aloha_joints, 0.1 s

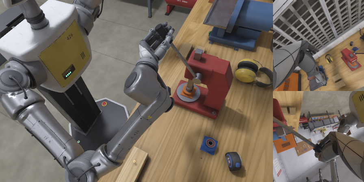R joints 62 29 -35 100 -58 48 13, 519 136 1303, 30 90 32, -77 43 -47, 0, tips 18 46 131, 23 58 134, 7 51 131, -11 55 131. L joints -32 142 84 67 110 -101 25, 523 399 1549, 0 0 -100, -100 0 0, 104, tips 9 10 133, 25 -112 135, 6 -113 135, -11 -113 131. Torso joints 722. Camera 687 -330 1714, -32 44 -84, 88 47 -9
[-0.556, 2.470, 1.474, 1.171, 1.915, -1.765, 0.441, 1.00, 0.009, 0.010, 0.133, 0.025, -0.112, 0.135, 0.006, -0.113, 0.135, -0.011, -0.113, 0.131, 1.085, 0.502, -0.605, 1.741, -1.010, 0.840, 0.230, 0.00, 0.018, 0.046, 0.131, 0.023, 0.058, 0.134, 0.007, 0.051, 0.131, -0.011, 0.055, 0.131, 0.722]

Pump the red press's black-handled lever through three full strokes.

[-0.557, 2.469, 1.474, 1.175, 1.915, -1.763, 0.443, 1.00, 0.009, 0.010, 0.133, 0.025, -0.112, 0.135, 0.006, -0.113, 0.135, -0.011, -0.113, 0.131, 1.027, 0.515, -0.617, 1.844, -1.106, 0.833, 0.137, 0.00, 0.021, 0.076, 0.116, 0.021, 0.038, 0.124, 0.006, 0.047, 0.129, -0.011, 0.048, 0.128, 0.723]
